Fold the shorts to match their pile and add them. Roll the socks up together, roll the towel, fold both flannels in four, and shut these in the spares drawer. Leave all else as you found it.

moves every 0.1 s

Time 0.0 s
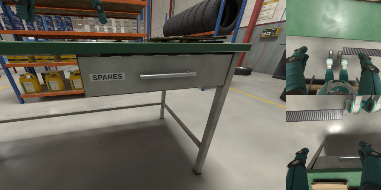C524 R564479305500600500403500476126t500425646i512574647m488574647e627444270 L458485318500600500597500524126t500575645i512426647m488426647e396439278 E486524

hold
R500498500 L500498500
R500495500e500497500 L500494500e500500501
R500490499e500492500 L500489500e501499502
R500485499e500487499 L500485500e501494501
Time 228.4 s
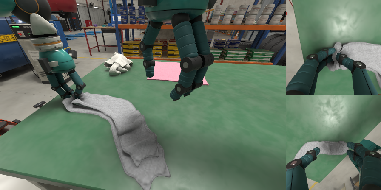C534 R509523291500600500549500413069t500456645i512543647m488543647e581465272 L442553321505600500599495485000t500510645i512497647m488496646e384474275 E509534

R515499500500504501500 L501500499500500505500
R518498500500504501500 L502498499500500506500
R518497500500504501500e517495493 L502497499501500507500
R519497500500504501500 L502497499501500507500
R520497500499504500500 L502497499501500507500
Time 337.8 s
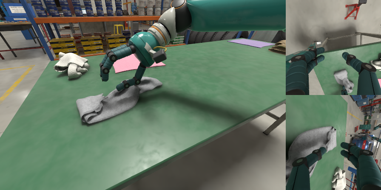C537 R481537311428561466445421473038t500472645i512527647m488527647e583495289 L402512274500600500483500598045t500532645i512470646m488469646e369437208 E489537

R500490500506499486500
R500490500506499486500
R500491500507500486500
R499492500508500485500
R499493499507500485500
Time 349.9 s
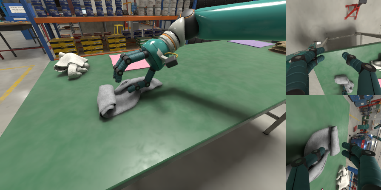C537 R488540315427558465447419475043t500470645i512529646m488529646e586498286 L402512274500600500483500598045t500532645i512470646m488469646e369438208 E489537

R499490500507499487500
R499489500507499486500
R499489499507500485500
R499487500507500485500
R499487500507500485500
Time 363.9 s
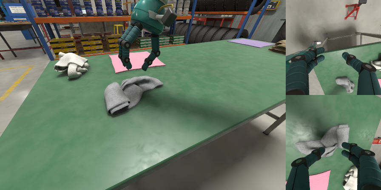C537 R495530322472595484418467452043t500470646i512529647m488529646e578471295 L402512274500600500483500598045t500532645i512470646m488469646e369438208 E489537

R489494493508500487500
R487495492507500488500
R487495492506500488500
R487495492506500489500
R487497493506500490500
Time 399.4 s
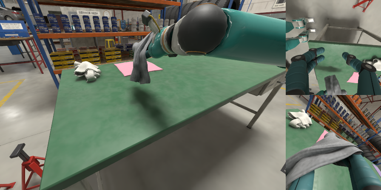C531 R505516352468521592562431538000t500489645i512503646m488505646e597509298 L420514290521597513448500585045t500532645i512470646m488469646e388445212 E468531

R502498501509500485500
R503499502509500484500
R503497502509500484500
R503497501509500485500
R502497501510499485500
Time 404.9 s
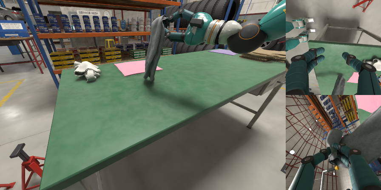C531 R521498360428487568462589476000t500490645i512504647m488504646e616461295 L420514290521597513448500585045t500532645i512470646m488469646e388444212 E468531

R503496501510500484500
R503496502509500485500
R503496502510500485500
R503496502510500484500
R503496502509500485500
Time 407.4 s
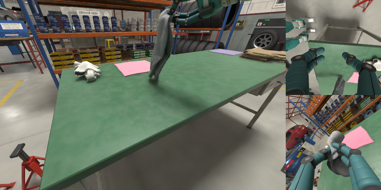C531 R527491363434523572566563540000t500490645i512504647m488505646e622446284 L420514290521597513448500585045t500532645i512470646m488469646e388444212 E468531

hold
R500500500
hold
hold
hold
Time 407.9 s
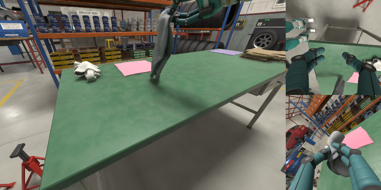C531 R527491363434523572566563541000t500490645i512504647m488505646e622446284 L420514290521597513448500585045t500532645i512470646m488469646e388444212 E468531

hold
hold
hold
hold
hold
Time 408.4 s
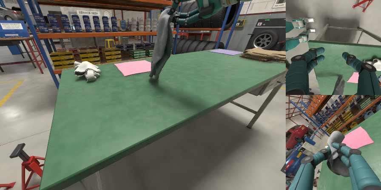C531 R527490363434523572566563541000t500490645i512504647m488505646e622446284 L420514290521597513448500585045t500532645i512470646m488469646e388444212 E468531

R501500501
hold
R501500500
R501500500500501501500
hold
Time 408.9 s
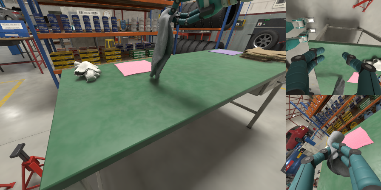C531 R527490364435522572566564540000t500490645i512504647m488505646e622446284 L420514290521597513448500585045t500532645i512470646m488469646e388444212 E468531

R500500500500500500500e500500500
Re500500500
R501499500e501500499
R501500500e502505497
R501501500e501506497
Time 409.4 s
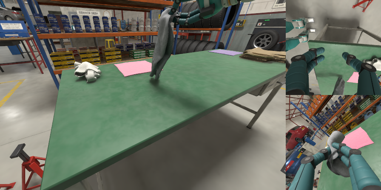C531 R527491364434522572566563540000t500490645i512504647m488505646e622447284 L420514290521597513448500585045t500532645i512470646m488469646e389445212 E468531

Re502506499
R501498500
Re502504496
R501500500500501500500
Re503508499
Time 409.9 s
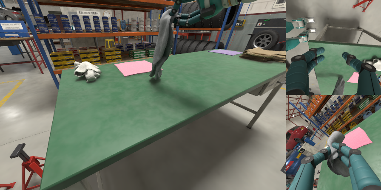C531 R527491364435523572566563540000t500490645i512504647m488505646e623449283 L420514290521597513448500585045t500532645i512470646m488469646e388445212 E468531

Re505510498
R501500500e505512498
R501500500e505514498
Re506516498
Re505516499
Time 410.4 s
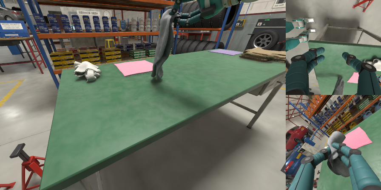C531 R527491364434523572566563540000t500490645i512504647m488505646e626456283 L420514290521597513448500585045t500532645i512470646m488469646e388445212 E468531

Re505515498
Re503513499
R501499500504500494500
R502496501508500488500e495482501
R502496501509500485500e493476501
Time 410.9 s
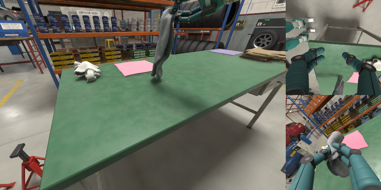C531 R528490364437525574573552545000t500490645i512504647m488505646e626457282 L420514290521597513448500585045t500532645i512470646m488469646e388444212 E468531

R502496501509500484500e490471501
R503496501510500484500e487466501
R502495501510500484500e485465500
R502495501509500485500e483466500
R503497501509500485500e482468499
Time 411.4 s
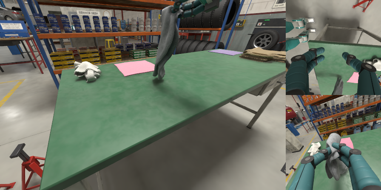C531 R529488365445529579584519551000t500490645i512504647m488505646e619439283 L420514290521597513448500585045t500532645i512470646m488469646e388445212 E468531

R503497501509500485500
R503498502507500485500
R505499504498500487500
R507498505490500490500
R505497503491500494500
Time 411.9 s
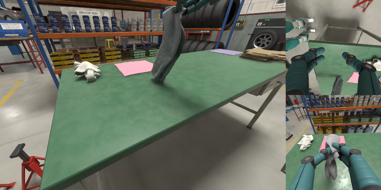C531 R532487366453542578585500552000t500490645i512504647m488505646e607422280 L420514290521597513448500585045t500532645i512470646m488469646e388445212 E468531

R502499501
hold
hold
hold
E497496
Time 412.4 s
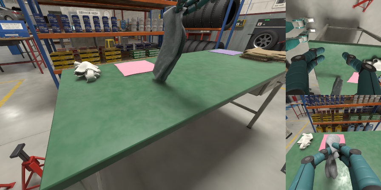C531 R532487366453544577585500552000t500490645i512504647m488505646e605419279 L420514290521597513448500585045t500532645i512470646m488469646e388445212 E468531

E485478
E468453
E457435
E459438
hold
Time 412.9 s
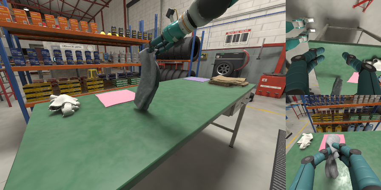C517 R507494370441544568575500566000t500490645i512504647m488505646e593427296 L410521275519597516434500575045t500532645i512470646m488469646e392452192 E459517

hold
hold
hold
hold
hold
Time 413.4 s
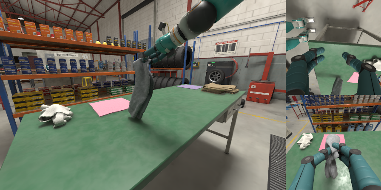C514 R503495370439544566573500568000t500490645i512504647m488505646e591428299 L409522273518597517432500573045t500532645i512470646m488469646e393453190 E457514

hold
hold
hold
hold
hold
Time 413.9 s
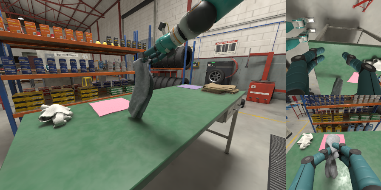C514 R503495370439544566573500568000t500490645i512504647m488505646e591428299 L409522273518597517432500573045t500532645i512470646m488469646e393453190 E457514

hold
hold
hold
hold
Re505505502
Re510511504
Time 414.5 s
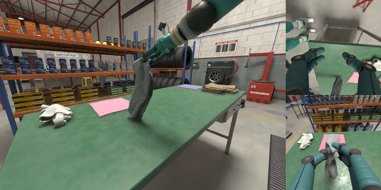C514 R503495370439544566573500568000t500490645i512504647m488505646e592429299 L409522273518597517432500573045t500532645i512470646m488469646e393453190 E457514

Re513513504
Re513515505
Re513516505
R500500500e513517505
Re512518505
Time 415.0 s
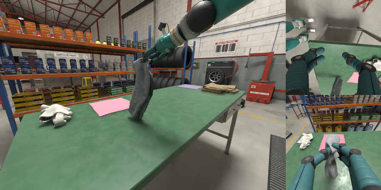C514 R503495370439544566573500568000t500490645i512504647m488505646e599437302 L409522273518597517432500573045t500532645i512470646m488469646e393453190 E457514

hold
hold
hold
hold
hold
hold
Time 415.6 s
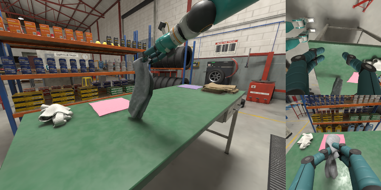C514 R503495370439543566573500568000t500490645i512504647m488505646e601439303 L409522273518597517432500573045t500532645i512470646m488469646e393453190 E457514

R507501506499500501500
R514501511498501503500
R517501513497502504500e503496495
R517501514497502503500e500491494
R517502514497503503500
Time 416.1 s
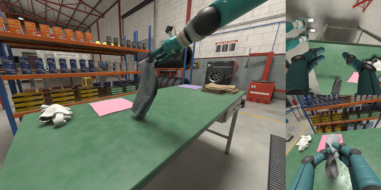C514 R511496376438543566575507566000t500490645i512504647m488505646e603438301 L409522273518597517432500573045t500532645i512470646m488469646e393453190 E457514

R517503513496503503500
R516503513496502504500
R516503512496503504500e503501498
R514504511496503504500e503501499
R512503510497503504500
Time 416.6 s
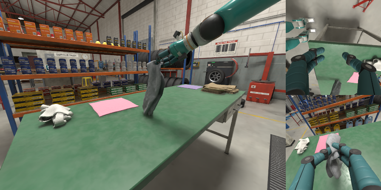C514 R520497383439543566578518560000t500491645i512504647m488505647e605439300 L409522273518597517432500573045t500532645i512470646m488469646e393453190 E457514

R510504507496503504500
R508506505496503504500
R505505503497502503500
R502505500497501502500
R499507497498501502500
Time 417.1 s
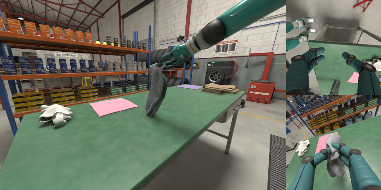C514 R523500385439544566579526556000t500491645i512504647m488505647e607442300 L409523273518597517432500573045t500532645i512470646m488469646e393453190 E457514

R497508495
R495511493
R494513492500500499500
R492515490
R490516488
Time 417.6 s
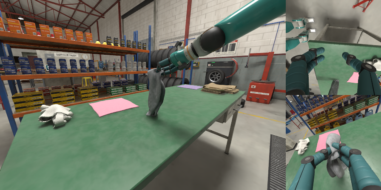C514 R519507380439544566579526555000t500491645i512504647m488505647e608447302 L409523273518597517432500573045t500532645i512470646m488469646e393453190 E457514

R488517487499500500500
R487518487
R487519486
R486520485500500499500
R485520484e499523510
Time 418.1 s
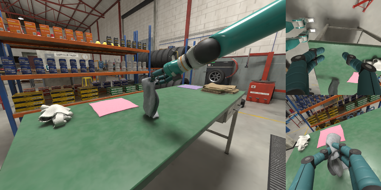C514 R512518373439545565579526555000t500491645i512504647m488505647e608457307 L409523273518597517432500573045t500532645i512470646m488469646e393453190 E457514

R485520484
R484520484499500500500
R485519485
R487518486
R487517486
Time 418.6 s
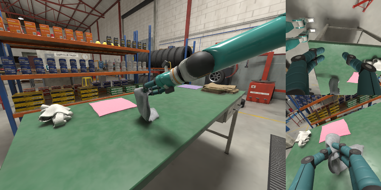C514 R504528364440546565579527555000t500491645i512504647m488505647e606471312 L409522273518597517432500573045t500532645i512470646m488469646e393453190 E457514

R488516486500499499500
R489516487
R489516488500499498500
R489515488e490516506
R489514487501499499500e489513506
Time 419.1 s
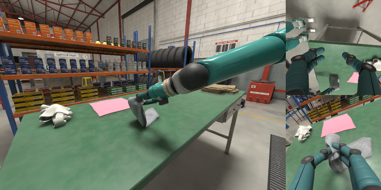C514 R498537358440547565579524556000t500491645i512504647m488505647e603483315 L409522273518597517432500573045t500532645i512470646m488469646e393453190 E457514

R489515488501499499500e489512506
R489515488500499498500e488512506
R489514488e490514505
R490514488500499499500e488513505
R490513489501499498500e487510506
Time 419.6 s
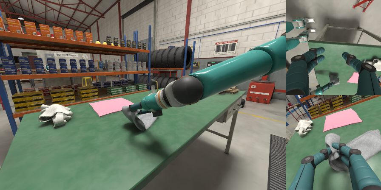C514 R492545351440548564579522558000t500491645i512504647m488505647e597490318 L409523273518597517432500573045t500532645i512470646m488469646e393453190 E457514

R490512489e488511504
R490513488500499499500
R490512489500499499500e488512503
R491513490e486508505
R491511491500500499500e486506506
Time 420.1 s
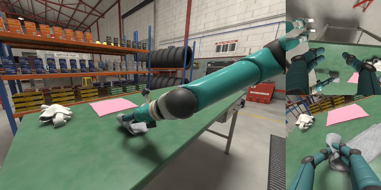C514 R487552345440549564579520558000t500491645i512504647m488505647e590496320 L409523273518597517432500573045t500532645i512470646m488469646e393453190 E457514

R491510490501499498500e487508504
R492510490
R492508492
R493510491500500499500
R494509492e490506501
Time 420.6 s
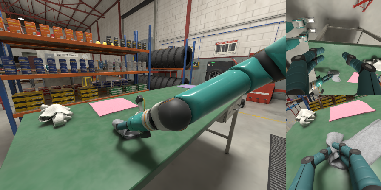C514 R482558340441550564579518559000t500491645i512504647m488505647e584501321 L409522273518597517432500573045t500532645i512470646m488469646e393453190 E457514

R495504496
R498501499
hold
hold
E499502
E499516
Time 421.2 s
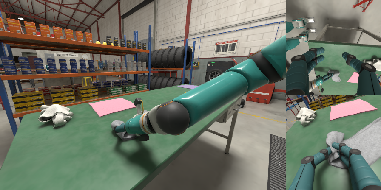C514 R481559340441550564579518559000t500491645i512504647m488505647e582502322 L409523273518597517432500573045t500532645i512470646m488469646e393453190 E457514

E500539
E500555
E500553
hold
hold
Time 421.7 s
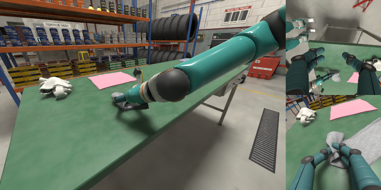C527 R481552340441550564579518559000t500491645i512504647m488505647e582496322 L409516273518597517432500573045t500532645i512470646m488469646e393447189 E457527

hold
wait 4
Rt500519490i500485492m500485492
Rt500502497i500502498m500502498
Rt500478502i500522501m500519501
Rt500468501i500537500m500534500
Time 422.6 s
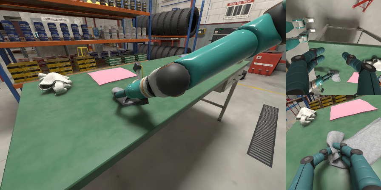C528 R481552340441550564579518559004t500488644i512508646m488509646e582495322 L409516273518597517432500573045t500532645i512470646m488469646e393446190 E457529

Rt500465501i500537500m500533500
Rt500479499i500532497m500532497
Rt500492499i500522496m500523496
Rt500499500i500509498m500510499
Ri500497501m500498501
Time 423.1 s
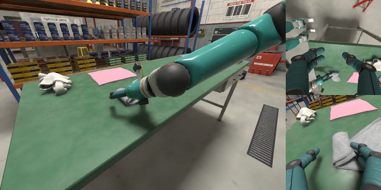C528 R481552340441550564579518559079t500456645i512552645m488551645e582495322 L409516273518597517432500573045t500532645i512470646m488469646e393446190 E457529

Ri500492502m500493502
Rm500493501
Ri500496501m500496501
hold
Ri500499500
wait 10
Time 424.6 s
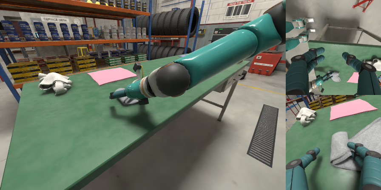C528 R481552340441550564579518559071t500456645i512543647m488543647e582495322 L409516273518597517432500573045t500532645i512470646m488469646e393446190 E457529

R504497496
R508494492
R510493490
R510492490
R509490491
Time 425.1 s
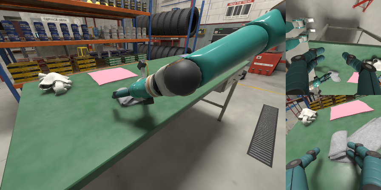C528 R485549336441550564579517559070t500456645i512543647m488543647e585493321 L409516273518597517432500573045t500532645i512470646m488469646e393446190 E457529

R508489492
R507488495498500498500
R506487498497499497500
R507486501497499496500
R509486502496500496500
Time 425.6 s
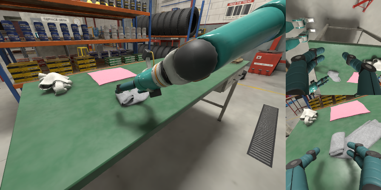C528 R489542333442554561579517559070t500456645i512543647m488543647e588485322 L409516273518597517432500573045t500532645i512470646m488469646e393446190 E457529

R511485504496500497500
R512486506496500497500
R511486508496500497500
R510486508497500497500
R510487508497500497500
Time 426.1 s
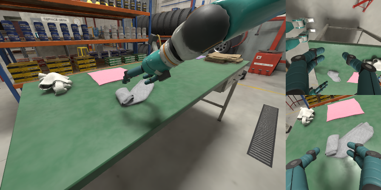C528 R495534336446561557580516558070t500456645i512543647m488543647e594472320 L409516273518597517432500573045t500532645i512470646m488469646e393446190 E457529

R509489508497500497500
R505493505
hold
R500500501
hold
hold
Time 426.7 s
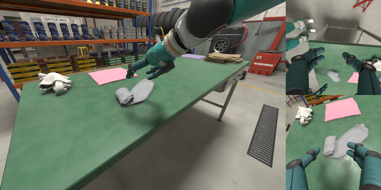C528 R498531338448564556580516558070t500456645i512543647m488543647e596466319 L409516273518597517432500573045t500532645i512470646m488469646e393446190 E457529

B500498500
B501495500
B501491500
B502487500
B502483500
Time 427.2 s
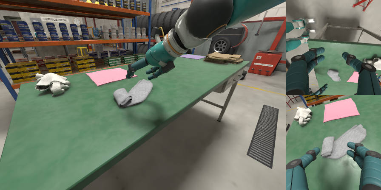C528 R498531339448564556580515558070t500456645i512543647m488543647e596466319 L409516273518597517432500573045t500532645i512470646m488469646e393446190 E457529

B502480500
B503477500
B503474500
B503472500
B504470501
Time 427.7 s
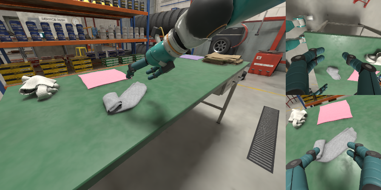C528 R498531338448564556580515558070t500456645i512543647m488543647e596466319 L409516273518597517432500573045t500532645i512470646m488469646e393446189 E457529

B504467501
B504465500
B504465500
B505463500
B505463500
